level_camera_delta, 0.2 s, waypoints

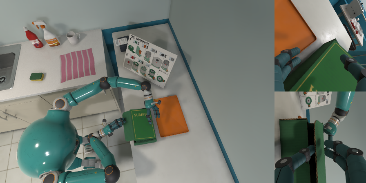R -141 1060 322, 88 -10 46, -10 -99 -3, 18, tips 0 -18 145, 12 16 146, -12 17 146. L 68 1060 336, 22 61 -76, -50 -60 -63, 86, tips 0 52 146, 12 -50 147, -12 -51 147. Base. Camera 1164, -4 89 46, 100 4 0

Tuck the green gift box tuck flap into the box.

R500500500500500500493t500504500i500497500m500497500 L500500500500500500501t500500500i500500500m500500500 B500500500
